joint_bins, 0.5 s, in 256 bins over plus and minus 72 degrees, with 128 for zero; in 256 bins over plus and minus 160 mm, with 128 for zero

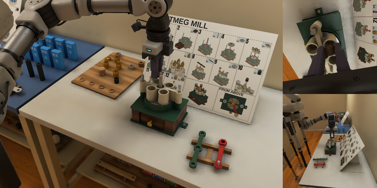R joints -9 107 81 97 72 97 9, 615 -336 164, 0 1 -100, 99 -17 0, 20. Torso joints 605. Base. Camera -114 -543 645, 75 27 -60, 33 -95 -1

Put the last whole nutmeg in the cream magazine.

128 126 130 130 130 126 127 69 128 128 128 128
